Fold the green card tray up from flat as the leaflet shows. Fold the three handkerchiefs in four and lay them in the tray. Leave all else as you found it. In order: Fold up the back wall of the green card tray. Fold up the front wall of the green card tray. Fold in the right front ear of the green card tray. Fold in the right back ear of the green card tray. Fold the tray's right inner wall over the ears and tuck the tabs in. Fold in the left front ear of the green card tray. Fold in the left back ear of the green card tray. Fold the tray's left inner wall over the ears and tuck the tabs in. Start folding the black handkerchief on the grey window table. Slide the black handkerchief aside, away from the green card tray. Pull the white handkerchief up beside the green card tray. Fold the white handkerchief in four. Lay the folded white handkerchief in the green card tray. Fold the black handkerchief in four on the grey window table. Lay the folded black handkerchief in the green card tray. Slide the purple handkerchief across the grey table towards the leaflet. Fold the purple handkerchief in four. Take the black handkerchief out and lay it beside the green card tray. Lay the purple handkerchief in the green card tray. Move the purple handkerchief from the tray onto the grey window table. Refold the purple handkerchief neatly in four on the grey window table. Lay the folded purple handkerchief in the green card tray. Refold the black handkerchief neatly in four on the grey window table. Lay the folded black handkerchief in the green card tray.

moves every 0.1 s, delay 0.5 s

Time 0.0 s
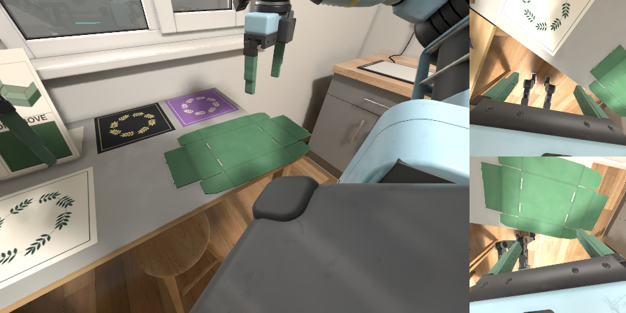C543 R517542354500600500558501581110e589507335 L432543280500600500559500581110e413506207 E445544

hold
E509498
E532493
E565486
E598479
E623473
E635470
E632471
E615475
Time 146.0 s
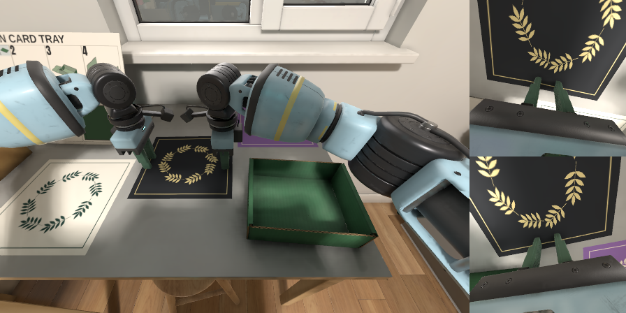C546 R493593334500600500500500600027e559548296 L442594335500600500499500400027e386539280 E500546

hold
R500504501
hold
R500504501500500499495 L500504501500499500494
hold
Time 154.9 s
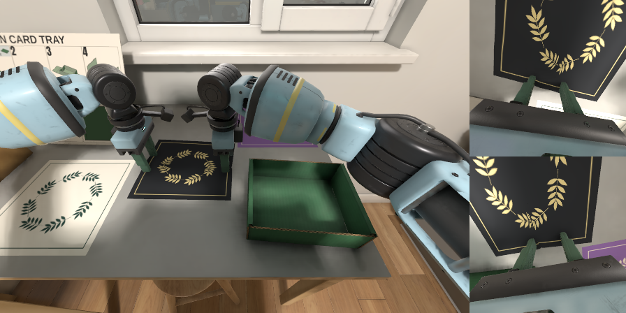C546 R493593334500600500500500600049e559548296 L441595335500600500500500400049e386540280 E500546

hold
R500499500 L500499500
R500495499500500500506 L500495499500500500506
R499494490 L502494495
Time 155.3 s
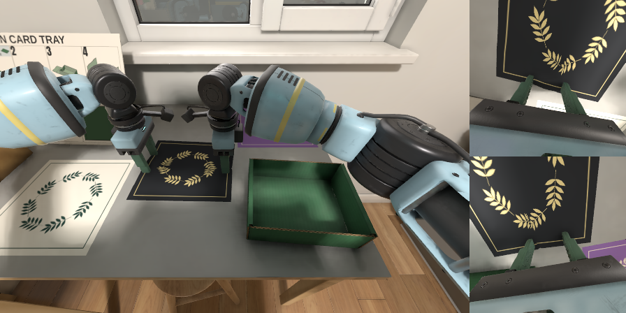C546 R493593334500600500501500600056e559549296 L442595335500600500500500400056e386540280 E500546

R500496482 L503496491
R500501485 L502501492
R500504493 L501504496
R499504498 L500504499
L500502500
R500500500
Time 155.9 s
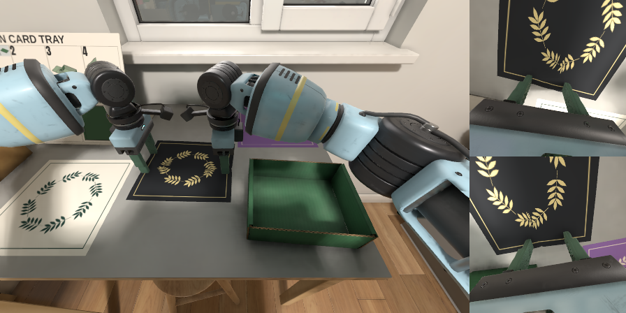C546 R493592332500600500501500600062e560548295 L442593334500600500500500400062e386539280 E500546

hold
hold
R500503500 L500503500
R500506500 L500506500
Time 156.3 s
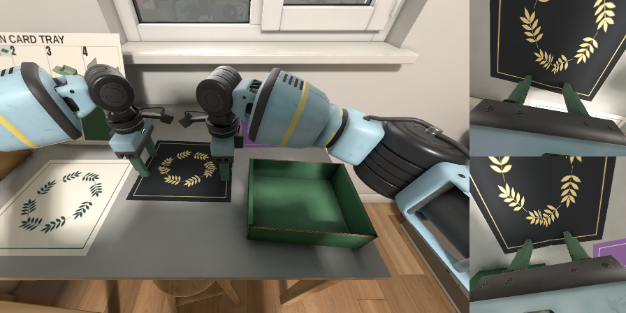C546 R493593328500600500501500600062e562550295 L442594332500600500500500400062e385540279 E500546

R500507500 L500507500
R500508500 L500508500
hold
hold
hold
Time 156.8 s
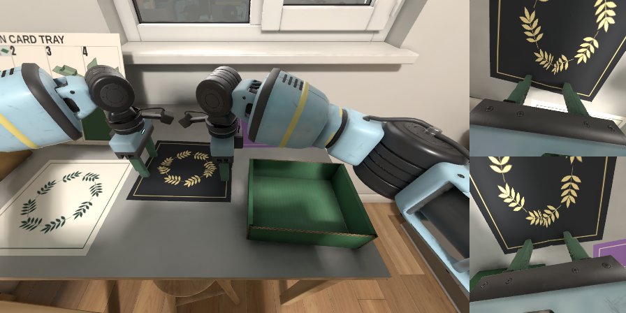C546 R493593328500600500501500600062e562550295 L442595332500600500500500400062e385540279 E500546

hold
hold
R500507500500500499506 L500508500500500500506
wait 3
L500507500
hold
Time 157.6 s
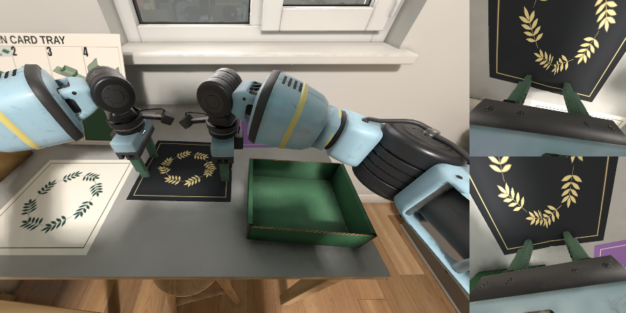C546 R493594329499600500501500600062e562550296 L442595332500600500500500400062e385540280 E500546

R500508501501500500506 L500508500500500500506
hold
R500507500
R500507500500500499500
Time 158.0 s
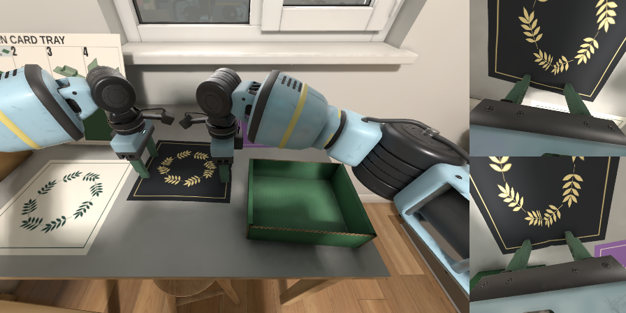C546 R493594328500600500501500600067e562550296 L442595332500600500500500400067e385540280 E500546

R500507500500500499507 L499507500500500500507
R500508500
R500508500500500500506 L499508499500500500506
R501507500
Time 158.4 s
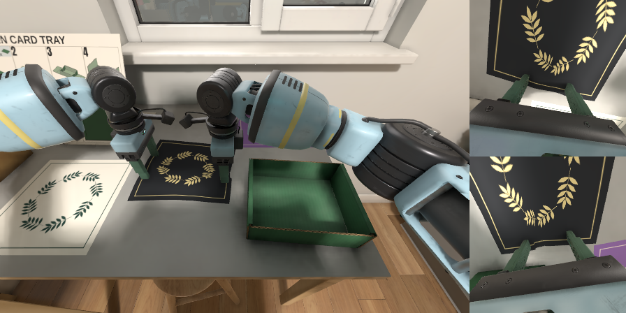C546 R493594329499600500501500600073e562550296 L442595332500600500500500400073e385540280 E500546

R501507500501500499506 L499508500500500500507
hold
R500508500500499499507 L499508500500500501506
hold
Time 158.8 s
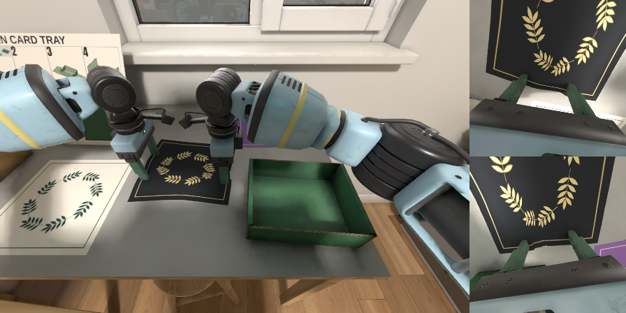C546 R493594329499600500501500600084e562550296 L442595332500600500500500400084e385540280 E500546

R500507500501500500506 L499508499500500500507
hold
R501508500500500499506 L499508500500500500506
hold
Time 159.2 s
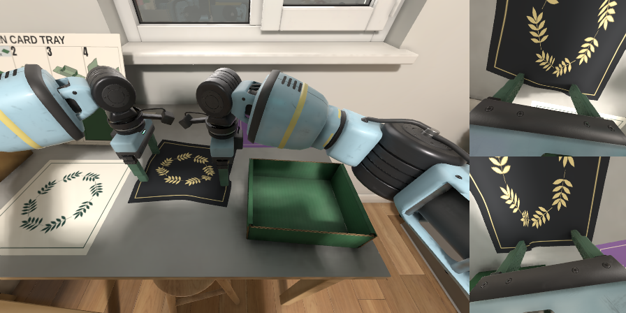C546 R493594329500600500501500600096e562550296 L442595332500600500500500400095e385540280 E500546

hold
R501507501
hold
hold
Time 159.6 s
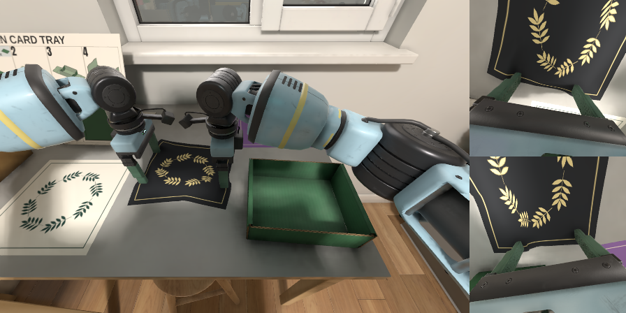C546 R493594329499600500501500600102e562550296 L443595332500600500500500400102e385540280 E500546

R501507501499500499500
R501505501497500499500
R501504501495500500500 L499507499
R501504501493500500500
R501505500494500499500 L498506498
R501506500 L498506496
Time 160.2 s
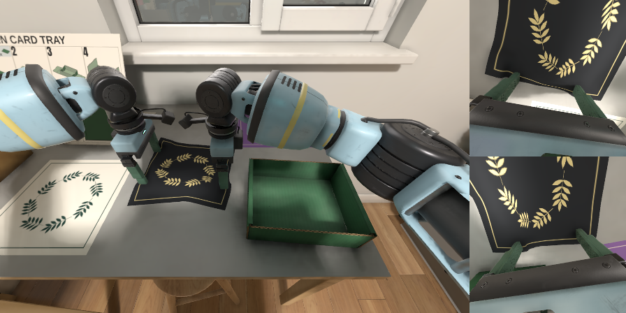C546 R493594329499600500501501600107e562550296 L443595332500600500500500400107e386540280 E500546

L498506493
R501506500497500500500 L497506490
L497506489
L496507488
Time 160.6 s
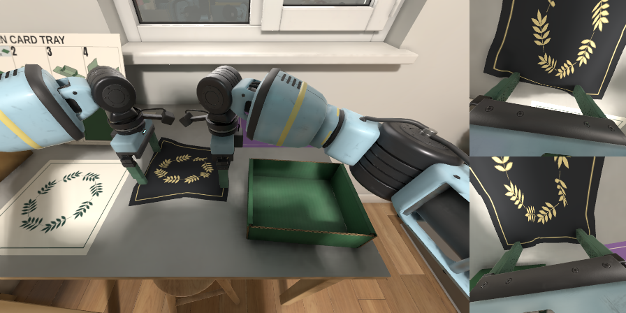C546 R493593329499600496501504600107e561550296 L443595332500600500500500400107e385540280 E500546

R501506500497500499500 L496506488
L496506488
L496506488
L496507488
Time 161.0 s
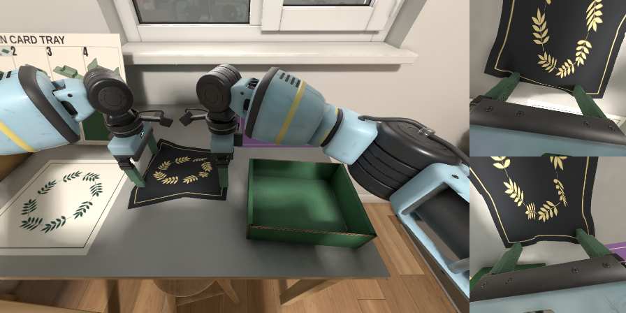C546 R493593329499600494500506600108e560550296 L442595330500600500500500400107e384540278 E500546

L496506489
R501505500 L496506490
L497506493
hold
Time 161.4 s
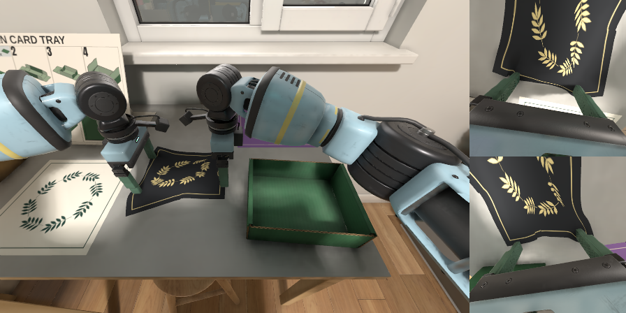C546 R493593329499600493500507600108e560550296 L441595325500600500500500400107e381541276 E500546

hold
L499506501
L500506504
L501506508
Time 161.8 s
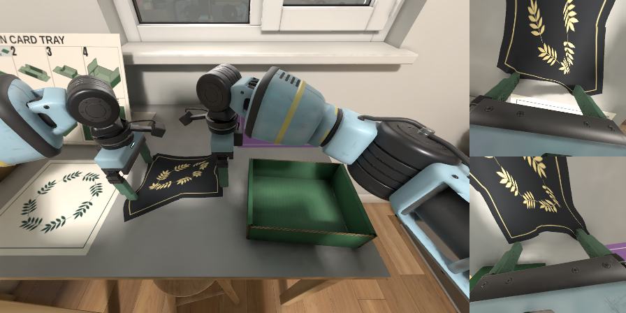C546 R493593329499600493500507600108e560550296 L440595321501600500500500400107e378541274 E500546

L502506510
L503506511
L503506511
L503506511
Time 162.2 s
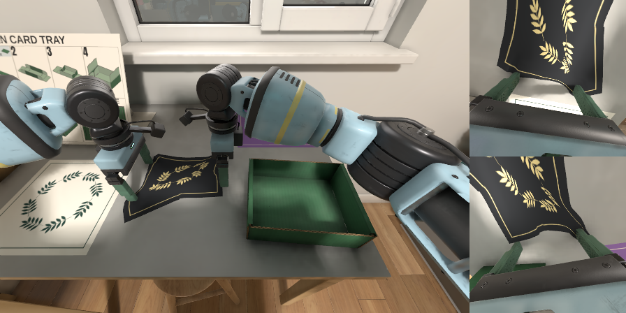C546 R493593329499600493500507600108e560550296 L440595320501600500500500400107e378541274 E500546

L502506509
hold
L500506503
hold
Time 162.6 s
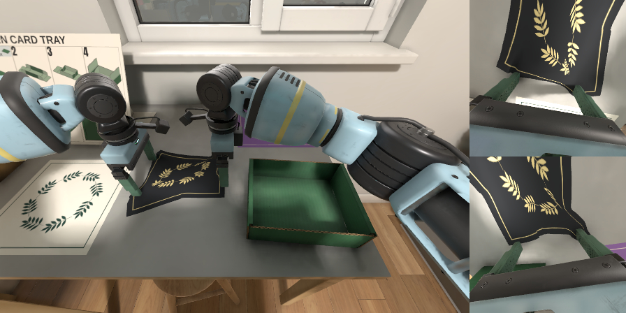C546 R493593329500600493500507600108e560550296 L442595324500600500500500400108e381541276 E500546

hold
hold
R500502500 L500501500
R500498498498500499490 L500497497500500500490
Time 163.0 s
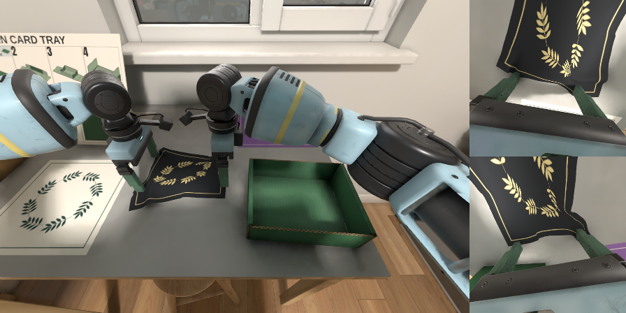C546 R493593329500600493500507600108e560550296 L443595327500600500500500400108e383541278 E500546

R497496491499501500500 L502494490
R494496484501501500484 L503491482500500500481
R493497481502500500500 L504493476
R493498481502500500489 L504496474500500500489
R492499480502500500500 L505498473e493495493
R492500480502500500495e501496501 L504497474499500500495
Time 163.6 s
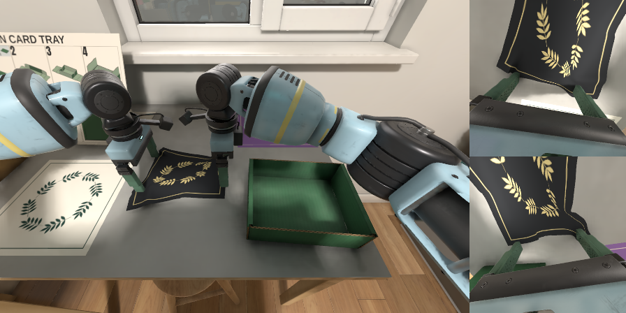C546 R493592328500600492500508600108e560550295 L443594326500600500500500400108e383541277 E500546

R494500484502500500500e500494501 L503497479
R496500489 L503498485
R497500494 L502500492
R499501498500500500500
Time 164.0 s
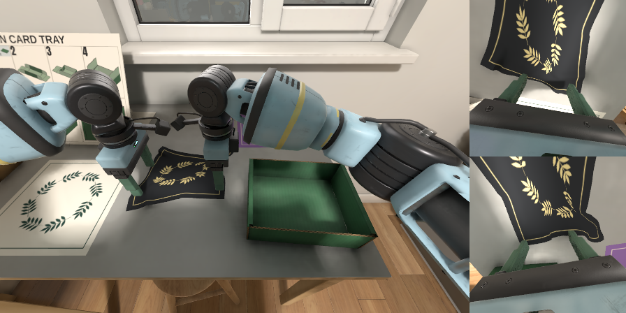C546 R491591322500600494500506600080e561550295 L444591318500600500500500400079e379540274 E500546

hold
hold
R500505501
R500508501
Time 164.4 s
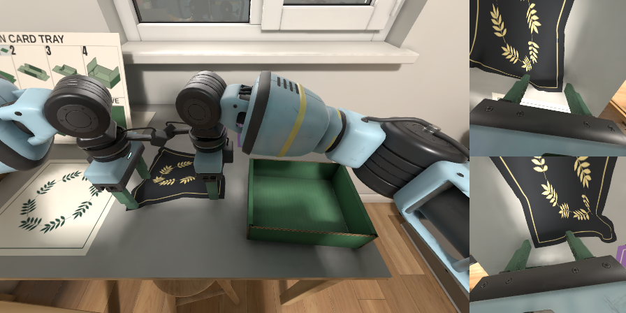C546 R488590314500600498501502600070e561549296 L446590308500600500500500400070e377538272 E500546

R500508501
R500505501
hold
hold
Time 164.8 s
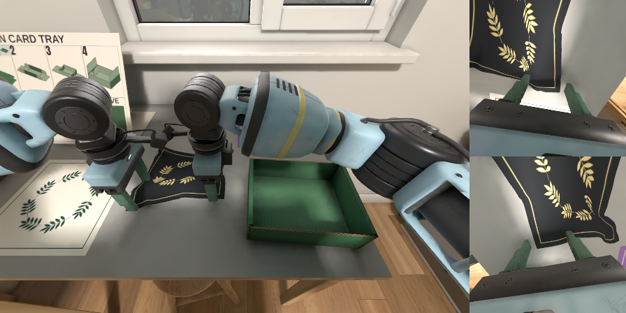C546 R487590313500600498501502600070e561549295 L446590307500600500500500400070e377538272 E500546

R500502500
hold
R500503500
hold
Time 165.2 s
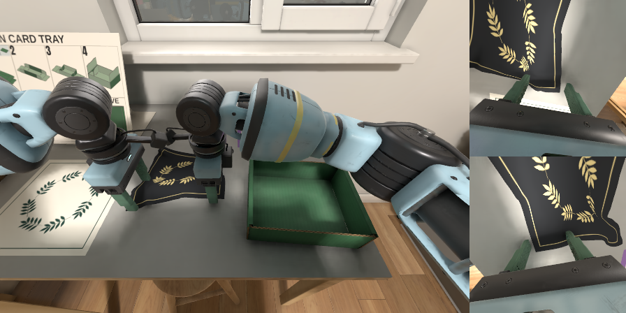C546 R487593313500600498501502600070e561551295 L446590307500600500500500400070e377538272 E500546

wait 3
R500504500
hold
R500503500
R500503500499500500496 L500500501
R500503501
R501503501499500499497
R501503502
R500503502499500500495
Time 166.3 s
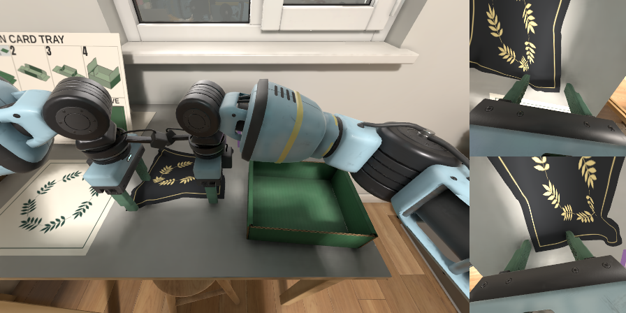C546 R487593314500600499501501600070e561551295 L446590307500600500500500400070e377539272 E500546

R500503502
hold
R500504501
hold
